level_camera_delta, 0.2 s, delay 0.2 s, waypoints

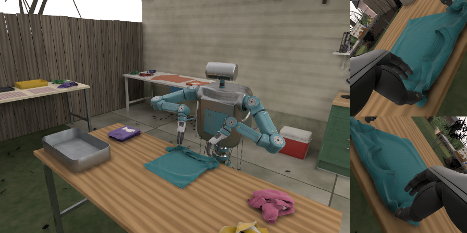R 57 703 1430, -3 100 0, -25 -1 -97, 43, tips 15 18 125, 21 76 125, 4 76 126. L 258 702 1264, 0 100 -3, 90 1 43, 43, tips 15 -18 125, 21 -76 126, 4 -76 126. Base. Camera 1576, 1 34 94, 100 -2 0

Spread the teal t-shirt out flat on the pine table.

R500494500500500497502t500498500i500501500m500501500 L500494501504500500502t500501500i500500500m500500500 B500500500
